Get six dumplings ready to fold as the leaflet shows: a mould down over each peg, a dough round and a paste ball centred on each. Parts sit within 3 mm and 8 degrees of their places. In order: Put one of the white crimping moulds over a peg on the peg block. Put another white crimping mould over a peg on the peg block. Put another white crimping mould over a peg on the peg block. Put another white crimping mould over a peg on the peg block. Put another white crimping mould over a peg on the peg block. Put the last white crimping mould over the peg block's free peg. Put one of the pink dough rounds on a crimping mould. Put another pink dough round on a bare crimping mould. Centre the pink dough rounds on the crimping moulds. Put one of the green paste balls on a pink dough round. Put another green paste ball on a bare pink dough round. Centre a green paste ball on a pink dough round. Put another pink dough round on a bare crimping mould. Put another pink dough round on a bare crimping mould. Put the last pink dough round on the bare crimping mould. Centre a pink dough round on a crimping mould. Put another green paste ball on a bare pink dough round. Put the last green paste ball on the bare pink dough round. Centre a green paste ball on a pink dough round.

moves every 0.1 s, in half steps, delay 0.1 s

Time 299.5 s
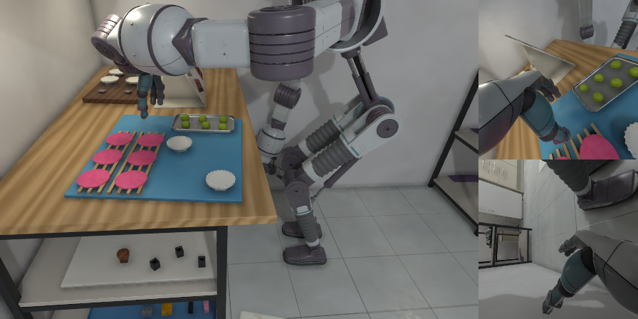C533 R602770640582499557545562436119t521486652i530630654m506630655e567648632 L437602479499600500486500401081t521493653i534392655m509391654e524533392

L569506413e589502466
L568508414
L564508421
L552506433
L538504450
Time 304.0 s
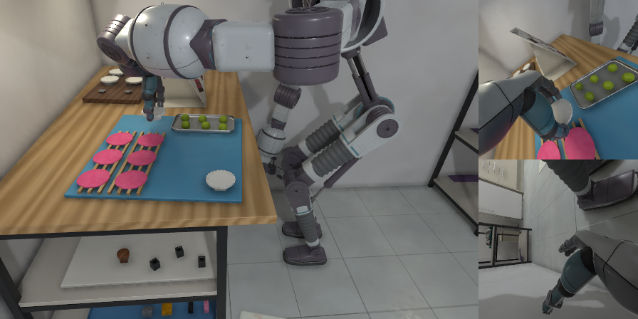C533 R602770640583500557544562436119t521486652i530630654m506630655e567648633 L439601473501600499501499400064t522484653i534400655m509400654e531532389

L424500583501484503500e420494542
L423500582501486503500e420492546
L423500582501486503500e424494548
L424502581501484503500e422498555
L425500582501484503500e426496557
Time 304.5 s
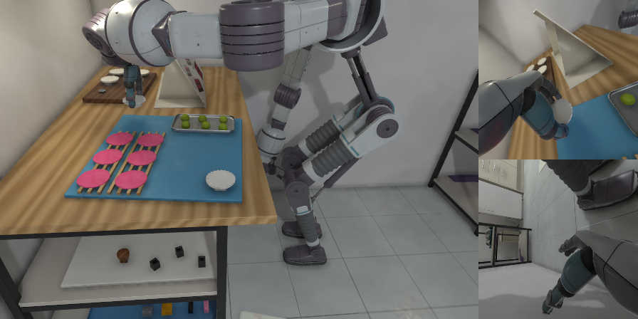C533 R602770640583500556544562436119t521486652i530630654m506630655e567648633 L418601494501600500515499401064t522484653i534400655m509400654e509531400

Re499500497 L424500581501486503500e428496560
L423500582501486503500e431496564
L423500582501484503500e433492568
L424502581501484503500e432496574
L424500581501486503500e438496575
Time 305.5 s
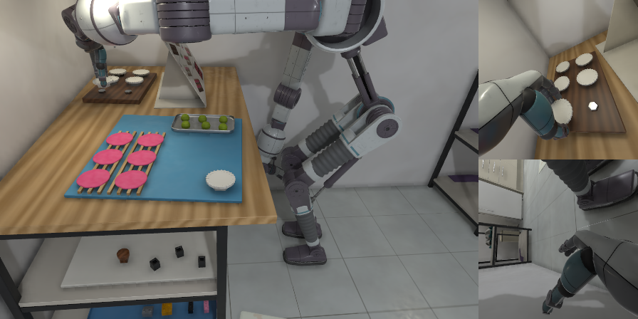C533 R602770640583500556544562436119t521486652i530630654m506630655e567648633 L378602537501600500541499409064t522484653i534400655m509400654e472530440

L476522521
L492520507
L498512499
hold
hold
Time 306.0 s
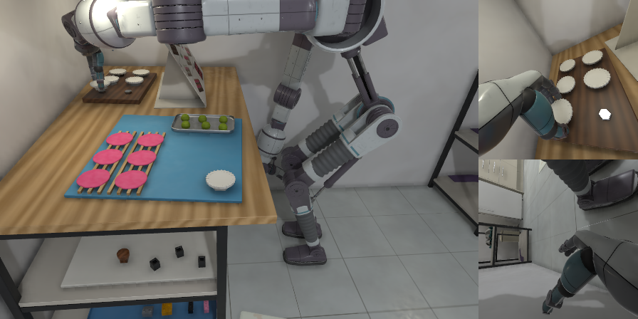C533 R602770640582499557545562436119t521486652i530630654m506630655e567648632 L374606541501600500544500410064t522484653i534400655m509400654e468532447

hold
L499502497
L499508497
L500512500
L500512500
L500510500
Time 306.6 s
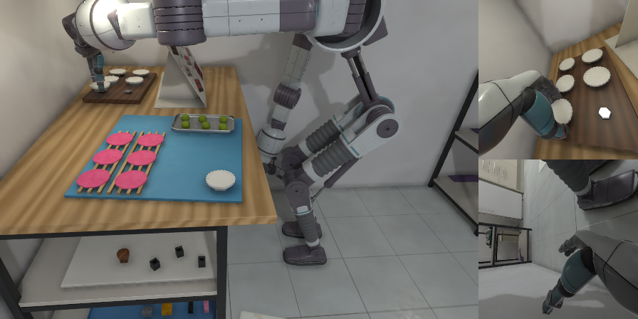C533 R602770640582499557545562436119t521486652i530630654m506630655e567648632 L373608541500600500544500410064t522484653i534400655m509400654e468533447

L500510500
L500512500
L500514500
hold
hold
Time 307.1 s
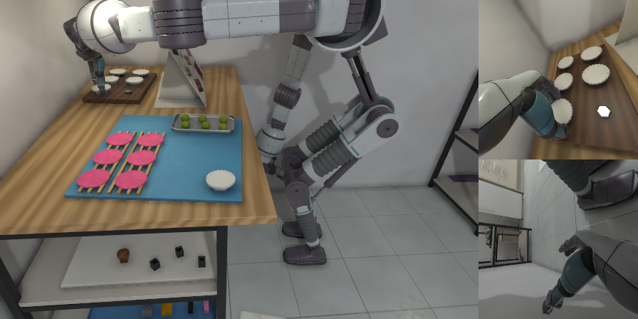C533 R602770640582500557544562436119t521486652i530630654m506630655e567648632 L374611541500600500544500410064t522484653i534400655m509400654e468535447

hold
Lt501488499i499505500m500505499
L498500499t500496500i500502500m500502500
L498498499t500501500i500499500m500499500
L498496499
L500486500t500501500m500499500
L501474498i500499500m500499500e503478495
L510458490t500503500i500497500m500497500
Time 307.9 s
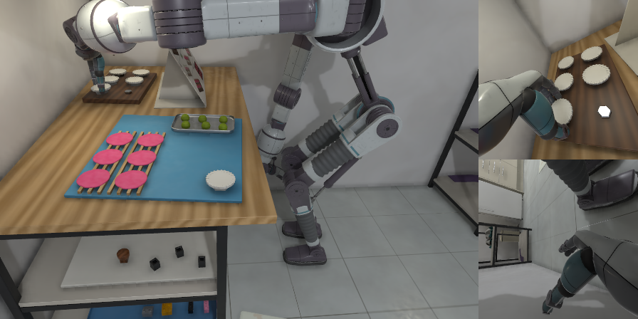C533 R602770640582499557545562436119t521486652i530630654m506630655e567648632 L373610541500600500544500410067t523486653i534398655m509398655e468534447

L524450475t499506500i500493500m500494500
L543458449500502500500m500494500
L563474426500504500500e552480414
L573490413500504500500e560486408
L574496411501504498500e566494409
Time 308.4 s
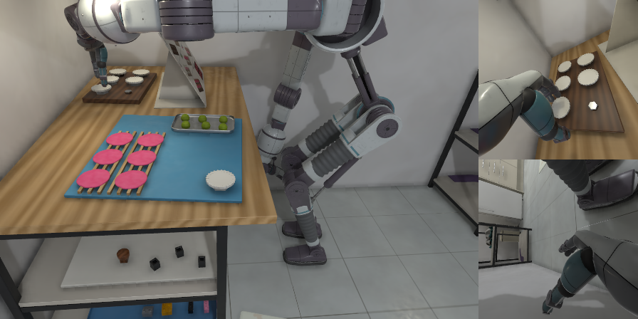C533 R602770640582499557545562436119t521486652i530630654m506630655e567648632 L382599531499600500543500410080t522492654i534392655m509392655e476528434

L575500414499506497500
L574502416499506497500
L575502414
L574502411499504497500e580502426
L574502411e581500431
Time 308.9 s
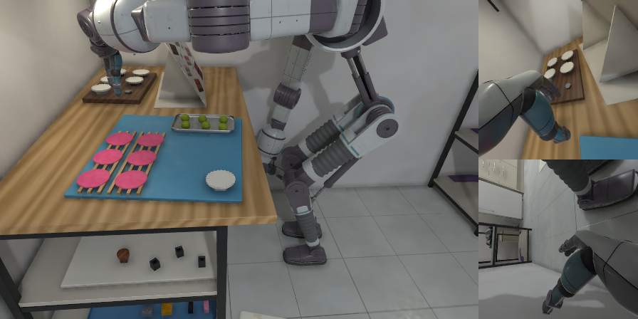C533 R602770640582499557545562436119t521486652i530630654m506630655e567648632 L402599509499600500539500408080t522492654i534392655m509392655e495528411

Re501500505 L575502414501504498500e584504435
L575504414501506498500e588508440
L575504414499506497500
L576506412499504497500
L575504414499504497500
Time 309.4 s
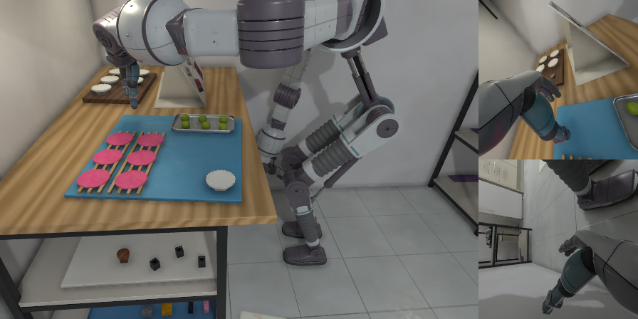C533 R602770640582499557545562436119t521486652i530630654m506630655e567648632 L423599486499600500536501407080t522492654i534392655m509392655e519529394

L576504412499504497500
L574506411499504497500
L573506413499504497500
L575506414499506497500
L576508412
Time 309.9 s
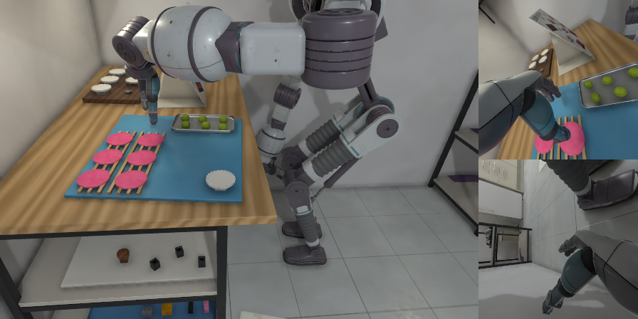C533 R602770640582499557545562436119t521486652i530630654m506630655e567648632 L443600463499600500532500405080t522492654i534392655m509392655e545532384

L576508412501504498500
L576506412499504497500
L573506413499504497500e591508495
Re502500501 L573508413498506499500e592512497
L576508412e590512501
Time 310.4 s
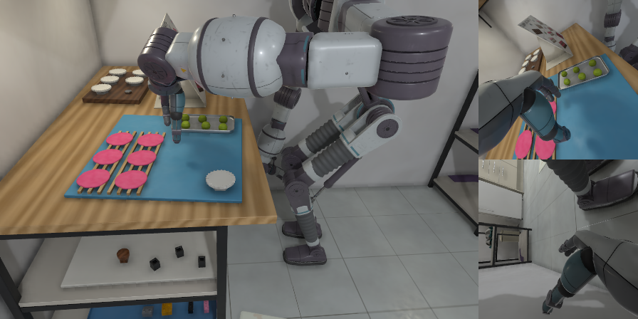C533 R602770640582499557545562436119t521486652i530630654m506630655e567648633 L461602443499600500529500404080t522492654i534392655m509392655e572534380

L574508411499504497500e586508503
L574510411499504497500e579508506
L575508414499504497500e577508510
L573508417499504497500e570506510
L561506429499504497500e556504511
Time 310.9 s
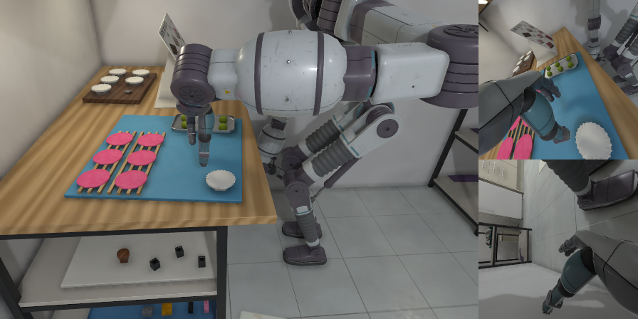C533 R602770640582499557545562436119t521486652i530630654m506630655e567648633 L481604420499600500525500403080t522492654i534391655m509392655e596537381

L546506444e539504509
L528504463
L515502478
L508500491
hold
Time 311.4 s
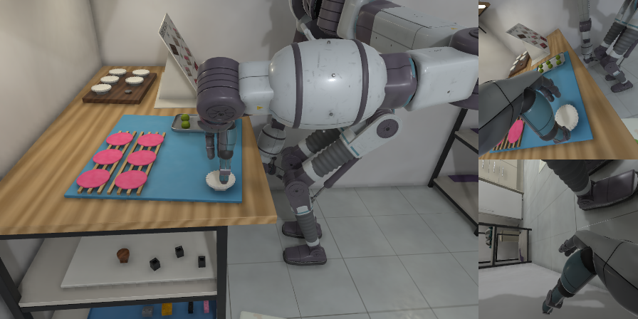C533 R602770640582499557545562436119t521486652i530630654m506630655e567648633 L494605405500600500523500403080t522492654i534391655m509392655e606538384

hold
hold
L501516498
L501532498
L501538498
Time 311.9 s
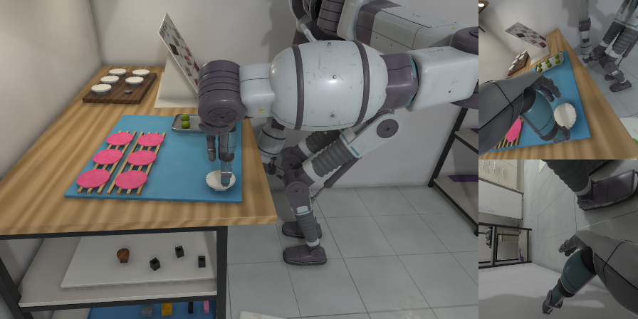C533 R602770640582499557545562436119t521486652i530630654m506630655e567648633 L495607405500600500523500403080t522492654i534391655m509392655e606537384

L501532498t500499500i499502500m500502500
L501522498i499501500m500501500
L500512500t500494500i499503500m500503500
Lt500498500i500502500
Lt500496500i500502500m500503500
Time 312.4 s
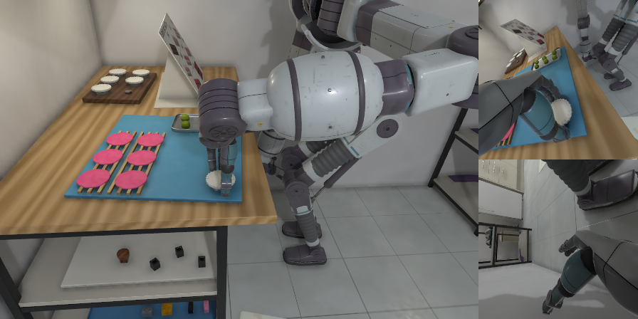C533 R602770640582499557545562436119t521486652i530630654m506630655e567648633 L495613405500600500523500403075t522489654i533394655m509394655e605537383

Lt499500500m500501500
Lt500497500i500504500m500504500
Lt500494500i500507500m500507500
Lt500491500i500510500m500510500
Lt500501500i500505500m500500499
Lt500496500i500501500m500501499
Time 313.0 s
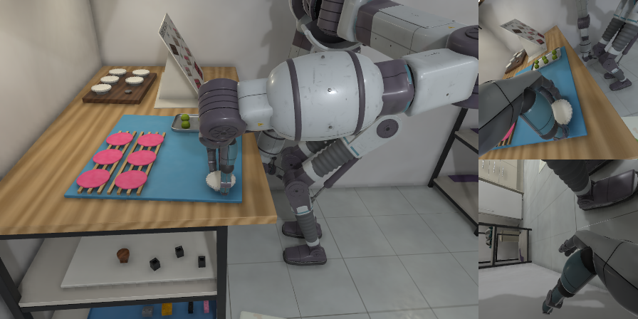C533 R602770640582499557545562436119t521486652i530630654m506630655e567648633 L495613405500600500523500403065t522486654i533401655m509400655e605537383

Lt500489499i500502500m500503499
Lt501484498i500504499m500506499
L500498500i499505499m500507499
L500482500t501486499i499508500m500509499
L498462503i499508500
L485446519e494504499
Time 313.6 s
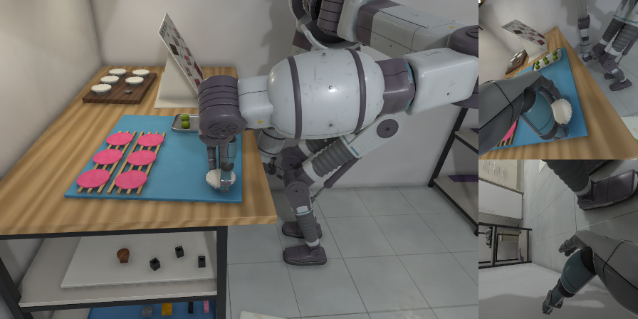C533 R602770640582499557545562436119t521486652i530630654m506630655e567648633 L495611405500600500523500403064t522484653i533400655m509400654e605537383

L468442539t501485499
L447460564
L435484580500502500500
L429496588
L429498588
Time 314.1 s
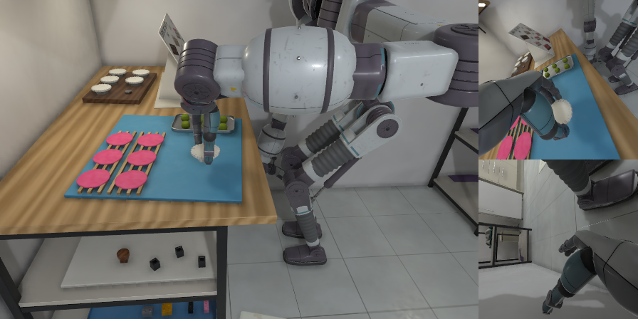C533 R602770640582499557545562436119t521486652i530630654m506630655e567648633 L483601419500600499523499403064t522485653i533401655m509400655e596536381

L429500588
L428500590
L428500590
L428500590
L429500588
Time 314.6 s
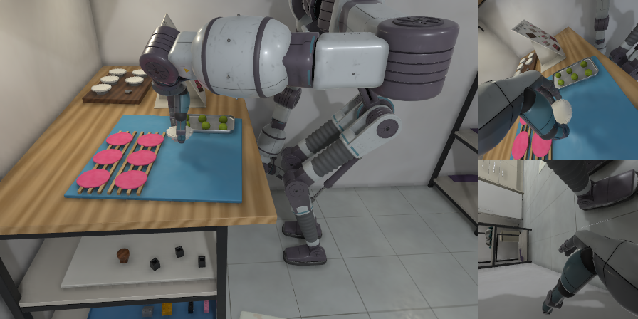C533 R602770640582499557544562436119t521486652i530630654m506630655e567648633 L464601443501600499523499403064t522485653i533401655m509400655e572534380

L429500588
L429500588e400490517
Re498500496 L428500590e401486524
L428500590501498503500
L429502591
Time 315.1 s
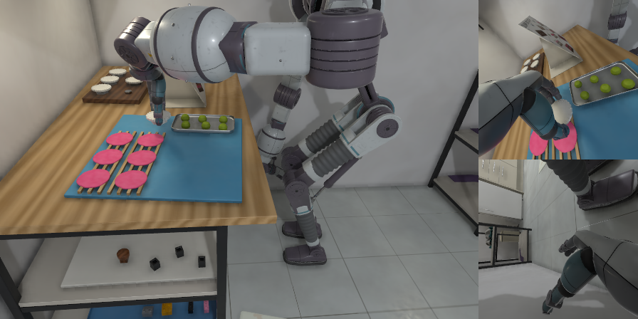C533 R602770640583499556544562436119t521486652i530630654m506630655e567648632 L444601466501600499523499403064t522485653i533401655m509400655e545532384

L429498591
L429500591e403490544
L431500592e405488549
L433500593e410492552
L434500594e412494558
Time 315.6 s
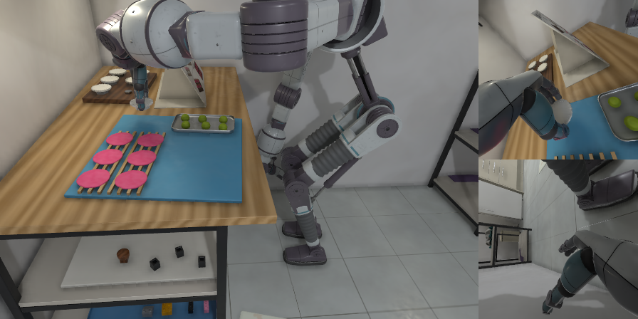C533 R602770640583500557544562436119t521486652i530630654m506630655e567648633 L426601490501600500523499403064t522485653i533401655m509400655e518530395

L434500594e413494563
L436500595e419496564
L440500597e421496570
L447500601e427494571
L453500602501498503500e429494575
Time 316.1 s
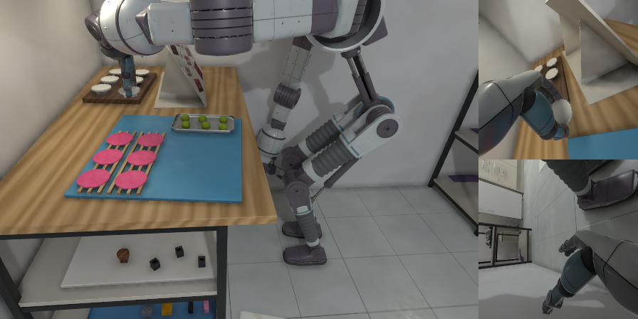C533 R602770640583499556544562436119t521486652i530630654m506630655e567648632 L409601515501600500523499403064t522485653i533401655m509400655e494528412

L457502602e438498573
L462504598e441500575
L471514578e457506558
L481522554e472508541
L491524525
